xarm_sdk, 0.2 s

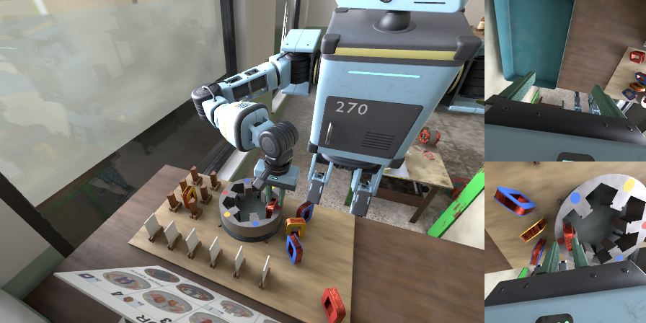R 410 -206 978, -1 0 -100, 2 -100 0, 25. L 529 371 1229, 0 0 -100, 0 -100 0, 110. Base. Camera 840 -101 1474, -71 -33 -63, -39 92 -5
right.set_servo_cartesian([410.0, -206.5, 978.3, 179.8, 0.4, 1.0])
right.set_gripper_position(190)
left.set_servo_cartesian([529.2, 371.0, 1229.0, 179.8, 0.0, -0.1])
left.set_gripper_position(850)
base.move(0.0, 0.0, 0.0)

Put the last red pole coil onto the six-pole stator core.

right.set_servo_cartesian([438.8, -177.8, 985.1, 179.8, 0.4, 5.2])
left.set_servo_cartesian([529.7, 371.4, 1228.5, 179.8, 0.1, -0.1])
base.move(0.1, 0.0, 0.0)
